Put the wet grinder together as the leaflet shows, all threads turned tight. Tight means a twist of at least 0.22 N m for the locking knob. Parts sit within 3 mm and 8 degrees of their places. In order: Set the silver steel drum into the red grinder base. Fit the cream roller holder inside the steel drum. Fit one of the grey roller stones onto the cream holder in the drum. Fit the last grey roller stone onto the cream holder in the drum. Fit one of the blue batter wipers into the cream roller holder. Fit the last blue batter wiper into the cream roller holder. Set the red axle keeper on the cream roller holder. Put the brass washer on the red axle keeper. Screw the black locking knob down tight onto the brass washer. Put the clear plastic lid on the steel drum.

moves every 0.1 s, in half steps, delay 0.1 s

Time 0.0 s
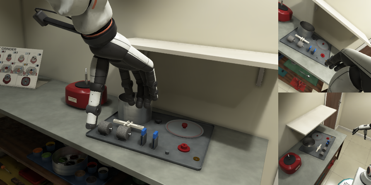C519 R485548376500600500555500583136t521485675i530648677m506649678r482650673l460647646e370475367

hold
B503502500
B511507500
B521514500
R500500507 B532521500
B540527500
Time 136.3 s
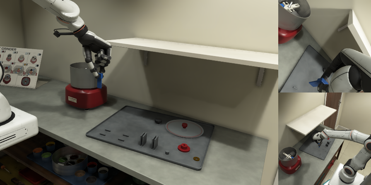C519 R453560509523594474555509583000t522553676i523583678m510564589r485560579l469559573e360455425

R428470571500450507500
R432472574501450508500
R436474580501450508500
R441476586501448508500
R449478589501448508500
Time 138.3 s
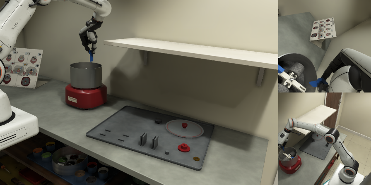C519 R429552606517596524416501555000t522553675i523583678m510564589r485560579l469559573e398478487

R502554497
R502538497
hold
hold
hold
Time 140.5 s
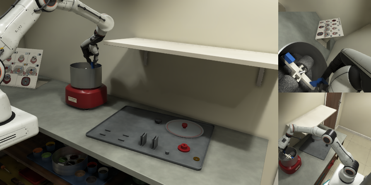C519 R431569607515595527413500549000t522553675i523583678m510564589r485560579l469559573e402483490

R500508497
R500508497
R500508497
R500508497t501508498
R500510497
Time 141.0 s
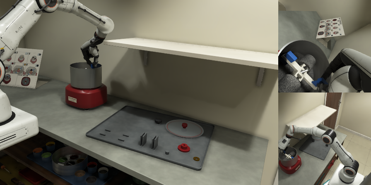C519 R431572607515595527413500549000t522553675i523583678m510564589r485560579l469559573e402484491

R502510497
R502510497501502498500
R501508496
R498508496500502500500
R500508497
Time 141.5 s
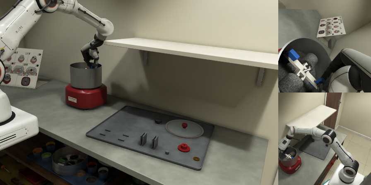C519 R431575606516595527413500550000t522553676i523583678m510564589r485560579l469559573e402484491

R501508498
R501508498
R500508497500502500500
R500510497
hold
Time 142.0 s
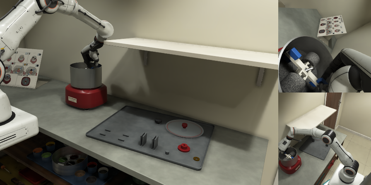C519 R431578606516595527414500551000t522553676i523583678m510564589r485560579l469559573e402484491

hold
hold
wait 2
Rt501507498i501494498
Rt500502499i500498499
Rt500499500i500501500
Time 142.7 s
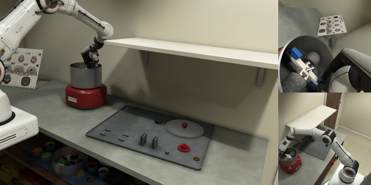C519 R432579607516595527414500551000t522553676i523583678m510564589r485560579l469559573e402485492

Rt500498500i500501500
Rt500498500i500502500
Rt500498500
Rt500494500i499505500m500499502r500499502l500499502
Rt500488500i499510500m500496506r501496504l500500504
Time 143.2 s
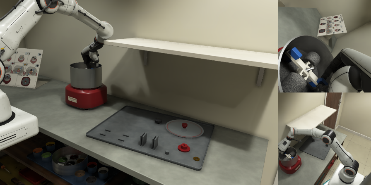C519 R431579607516595527414500551003t522550676i523585678m510564589r485560579l469559573e402485492

Rt500489501i499509500m499497511r500498508l501497507
Rm499499507r500499506l502496506
Ri499502500m500500504r500500504l501498506
Rt500499500m500500503r500500503l501499504
R500494497m500500503r500500503
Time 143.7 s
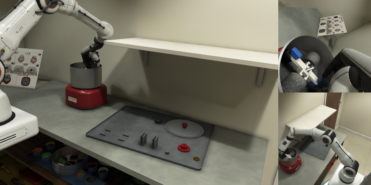C519 R431579607516595527414500551019t522538677i522596678m509561598r486557588l470556581e402485492

R500474497m500500503r500500503l500500502
R501446496t500499500m500500503r500500503l500500502
R500420487500502500500m500500503r500500503
R497410473500504500500m500501503
R495434439500508500500
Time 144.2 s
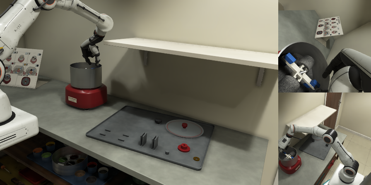C519 R431566605516595527415500552020t521537677i521596678m509560603r486557593l469555585e401481489

R492470407499512502500m499501502
R489492390499514502500
R488498389499514502500
R489500387497514500500
R491502388497514500500
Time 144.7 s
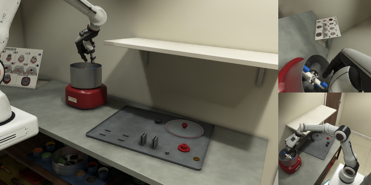C519 R429560580519595525421499562020t521537677i521596678m509561605r486557593l469555585e392465469

R496504388497514500500
R502508390496516502500
R511514391495518504500
R521518394495518504500
R535524399495518504500i501499500
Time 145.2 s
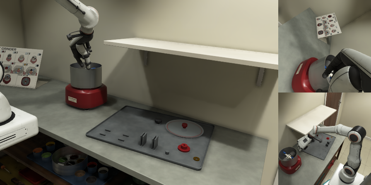C519 R430562550521595522432499573020t521537677i521596678m509561605r486557593l469555585e380456448

R546528405495518504500
R557534410494518505500
R565538416495518506500
R570540422495520506500i499500500
R575542426495520506500
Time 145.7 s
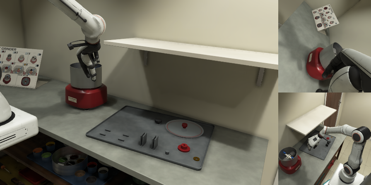C519 R444570526520597517445497583020t521537677i523596678m508561605r486557593l469555585e379455441

R578542431495518506500
R582542436495518504500
R584542440495518504500
R586542444496518505500
R589544447496518505500
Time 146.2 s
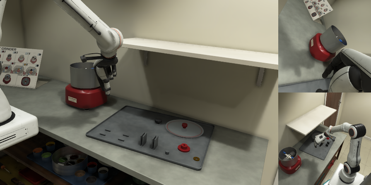C519 R465582508516598511460496592020t521537677i522596678m508561605r486557593l469555585e392458443

R591544451496518505500
R593544455496518505500
R594544457496516505500
R595542459495516504500
R595540459496516502500
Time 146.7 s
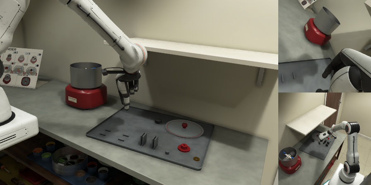C519 R489593496510599507475496597020t521537677i522596678m508561605r486557593l469555585e413467444

R595538459498518503500
R597538457498518503500
R597536457499518502500
R597536457499516502500
R595534456499516502500i500499500
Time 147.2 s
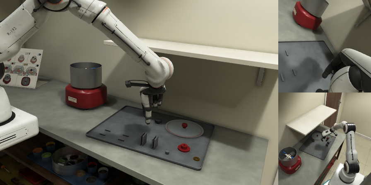C519 R515604484505600504491497600020t521537677i522596678m508561605r486557593l469555585e432482441

R597534457496518502500
R597530457496518502500
R597530457497516500500
R588528458498516499500
R580524462498514499500
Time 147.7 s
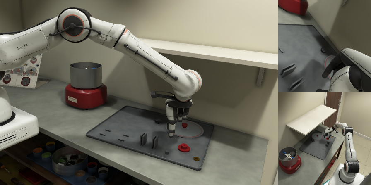C519 R541612472501600501506499600020t521537677i522596678m508561605r486557593l469555585e448503437

R570520470498512499500
R555516476500510500500
R535510483498508499500
R514504491
R503500500500500497500
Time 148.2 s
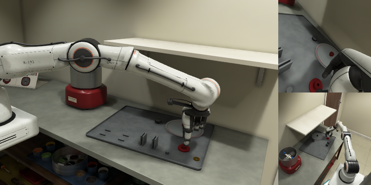C519 R555617465499600500515500599020t521537677i522596678m508561605r486557593l469555585e456526433

hold
hold
R497500500t500499500i500501500
R496512502t500496500i500503500
R493526502
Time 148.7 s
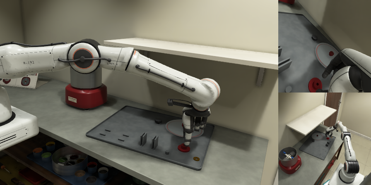C519 R555617466500600500515500599021t521537677i522597678m508561605r486557593l469555585e456527433

R494534501501500498500t500498500
R497528500
R498516499
Ri499500500
hold
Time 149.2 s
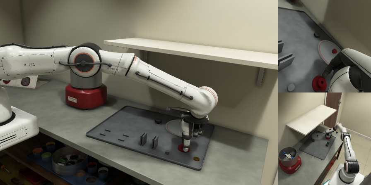C519 R555625466500600500515500599025t521534677i522599678m508562605r486557593l469555585e456530433

R497496500
Rt500503500i499497500
Rt500508500i500492500
Rt500512500i500487500
Rt500511500i501488500
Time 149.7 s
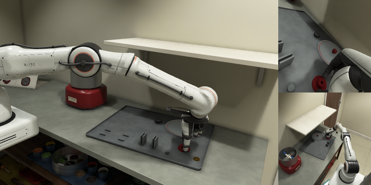C519 R555625466500600500515499599018t521539677i522594678m508561605r486557593l469555585e456530433

Rt500502500i500496499l501500499
Rt501505498i501493497m500500497r500500497l501501497
Rt501509497i501490496m501500495r500500496l501501496
Rr500500496
Rm500500495r500500496l501501496
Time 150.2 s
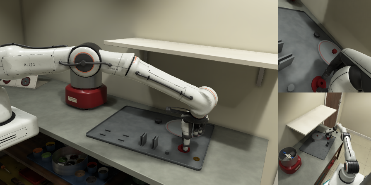C519 R555625466500600500515499599013t522542677i522590678m509562602r486557590l470556582e456530433

Rm500500496r500500496
R497494500m500500496r500501496l501501497
R494474501m500500496r500501496l500500497
R489452504m500500496r500501496l500500497
R471446516m500500496r499501496l500501497
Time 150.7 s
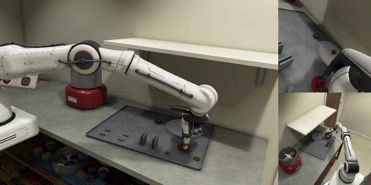C519 R555622466500600500515499599013t522542677i522590678m509562595r486558584l470557577e456528433

R450456528m500500496r499501497l500501497
R434462538500500500500
R421466546503502500500m500501497r500502498l500501498
R412468552
R406470553
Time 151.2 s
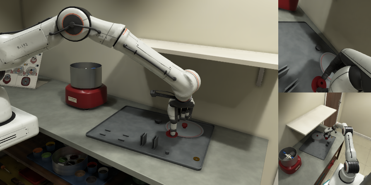C519 R539611476502600502516498599013t522542677i522590678m510563590r486560580l469559573e447503437

R406470553502500501500
R408470551504502501500
R410466548
R408462547502500501500
R408456544
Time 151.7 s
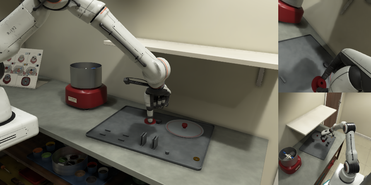C519 R515603490503600503517496598013t522542677i522590678m510563589r486560580l469559572e431481442

R407454541502500501500
R408452537
R411450533
R411444533499502502500
R411442529
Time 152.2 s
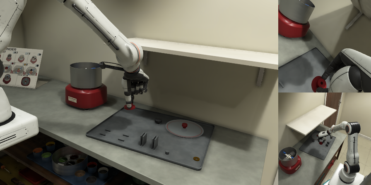C519 R491590500504600504518496598013t522542677i522590678m510563589r486560580l469559572e410466444

R413440527
R414440526
R415440527499500502500
R416440530
R415440534498500503500
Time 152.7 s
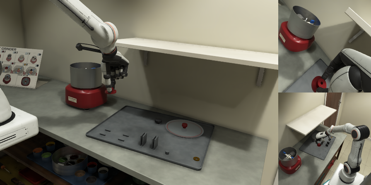C519 R470576507505600503519496598013t522542677i522590678m510563589r486560580l469559572e385456440

R418440537
R420442540496498502500
R421444546
R420444550
R424446553499500502500
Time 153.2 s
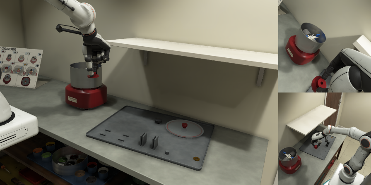C519 R445559519505600500519499598013t522542677i522590678m510563589r486560580l469559572e365454432

R428450561
R433458570498498503500
R440470580
R452484591500498503500
R465500598
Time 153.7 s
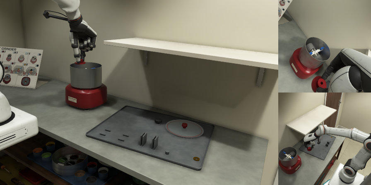C519 R427548538504600498518502598013t522542677i522590678m510563589r486560580l469559572e362455426

R479516602503498502500
R492526601503496502500
R499534602
R503536600505498504500
R505536598
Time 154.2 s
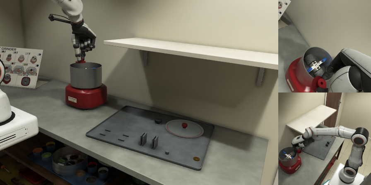C519 R423554565502600497516502599013t522542677i522590678m510563589r486560580l469559572e374455444

R505536598506498502500
R504536595
R505532584
R504524562504500501500
R503514540
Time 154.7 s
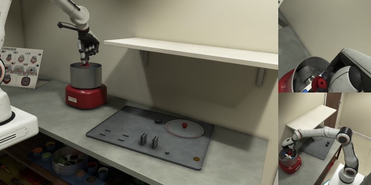C519 R423564590500600498515502599013t522542677i522590678m510563589r486560580l469559572e383462467

hold
hold
hold
R502498497503500500500
hold
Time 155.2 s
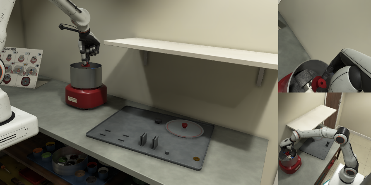C519 R423565594500600500515500599013t522542677i522590678m510563589r486560580l469559572e385464471

hold
R501498498
hold
R501502498499498502500
R501508498498498503500
R501510498498500503500
R501508498498500503500
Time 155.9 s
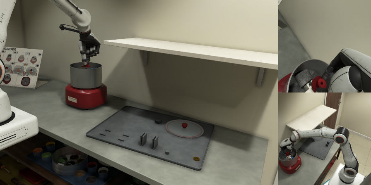C519 R423566594499600499514501599013t522542677i522590678m510563589r486560580l469559572e385465472

R502508497
R502510497
R500510497
R500508497
R500508497
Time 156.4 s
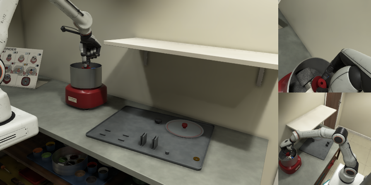C519 R424569594498600498514502599013t522542677i522590678m510563589r486560580l469559572e386466474

R500508497
R500510497
R500510497
R500508497
R501508498
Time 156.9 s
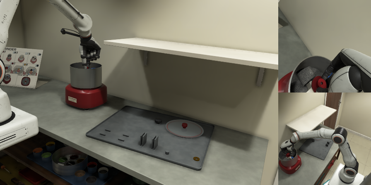C519 R424573594498600498514502599013t522542677i522590678m510563589r486560580l469559572e387466475

R501510498
R500510497
R500508497
R500508497
R500510497
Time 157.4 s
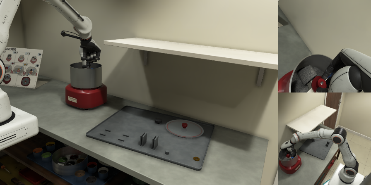C519 R424575594498600498514502599013t522542677i522590678m510563589r486560580l469559572e387467476

R500508497
R500504497
hold
hold
Rt500509498i501491498m500501501l500500501
Rt500504499i501497499m500498504r499500504l501500503
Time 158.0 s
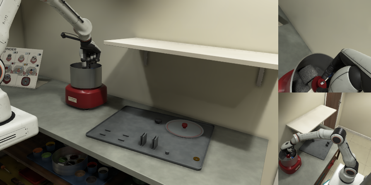C519 R424577594498600498514502599013t522542677i522590678m510563589r486560580l469559572e387467476

Rt500498500i500503500m499499510r500498506l501497508
Rt500496500i500506500m499497511r500498508
Rt499495500m499500511r500499505
Ri499505500l500500502
Rt500499500r500500503l500500502
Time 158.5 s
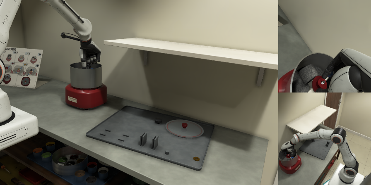C519 R424578594498600498514502599018t522538677i522595678m509560601r486558588l469556580e387467476

Ri500499500m500501502l500500502
R502488497r500500503l501500502
R502468497r500500503l501500502
R500446497
R500428497r500499502l500499501
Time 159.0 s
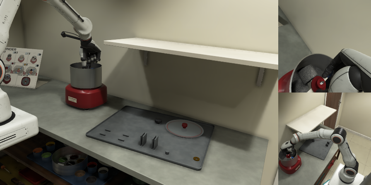C519 R424575594498600498514502599020t521537677i522596678m509561605r486558592l470556583e387467476

R500426497
R501440498
R501462498l501500500
hold
hold
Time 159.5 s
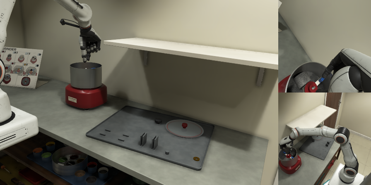C519 R424559594498600498514502599020t521537677i522596678m509562605r486557594l469555584e385464471

R500498497
hold
hold
hold
Rt500495501i499506501
Rt499480503i498522503
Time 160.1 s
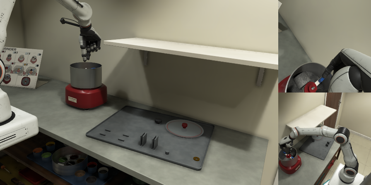C519 R424559594498600498514502599020t521537677i522596678m509562605r486557594l470556584e385464471

Rt500464502i499535502
Rt500458499i500543497
Rt501468496i501530495
Rt500481496
hold
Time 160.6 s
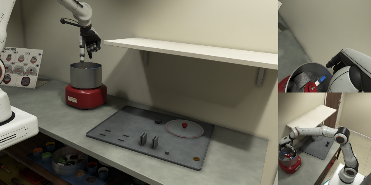C519 R424559594498600498514502599093t521490677i521646677m509562605r486557594l470556584e385464471

hold
R497498473t500506501i500498501
R494498444501502498500t500511502i500492502
R490498416t500513501i500489502
R485498399501502498500t500512500i500489501
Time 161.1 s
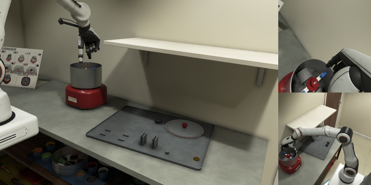C519 R423559587499600499515501599088t521493677i521642678m509562605r486557594l470556584e383462466

R487500390t500510500i500489500
R489500387498502499500t500511500i500490500
R493502388498502499500t500512500i500490500
R499506387498502499500t500510500i500490500
R512512390497502500500t500509500i500490500
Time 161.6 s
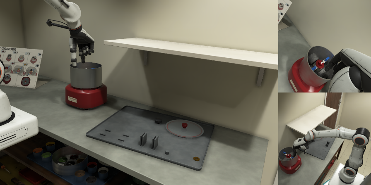C519 R420559558501600501517499599061t521511677i521624679m509562605r486557594l470556584e373455443

R524518393497504500500t500508498i500490500
R537524400497504500500t500509493i500490493
R549528404497504500500t500510486i500489486
R561532414496504502500t501508485i502489479
R570536422496506502500t500503492i502490485
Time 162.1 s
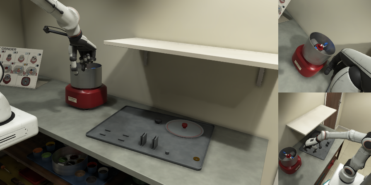C519 R429565531501600502521498598036t522527667i522606668m509562605r486557594l470556584e364455429

R577540430497506500500t502505491i502492493
R580542435497506500500t502509494i501497499
R582542439497506500500t501505495i500497500
R586542441497506500500t500502498
R587542443
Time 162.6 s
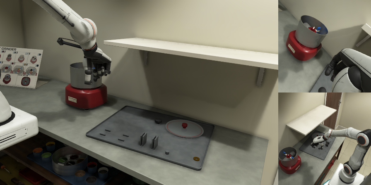C519 R450576513499600501526499597022t524535655i524596657m509562605r486557594l470556584e371454435

R588540445498504499500t500501500
R588542448497506500500t500503500
R591542451497506500500
R593542455498506499500
R592542456500506497500
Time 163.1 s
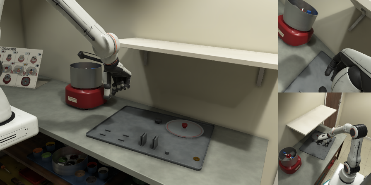C519 R474587498497600500530501595020t524538655i524596657m509562605r486557594l470556584e391458441

R591542458498506499500
R593540459498506499500
R593540459498506496500
R591540458500506497500
R591538455500506497500
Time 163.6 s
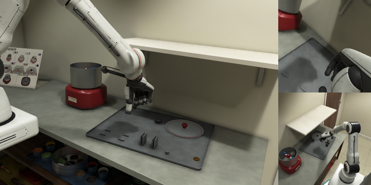C519 R496598488497600500535501594020t524538655i524596657m509562605r486557594l470556584e414467442

R592538453500506497500
R592536453500506497500
R590536452500506497500
R588534448
R589534447499504494500
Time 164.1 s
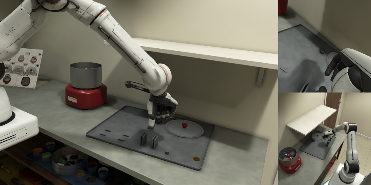C519 R523610474496600500540502592020t524538655i524596657m509562605r486557594l470556584e433482438

R588532445499506494500
R588532445501506496500
R586530444501506496500
R586530444
R581528448499504494500
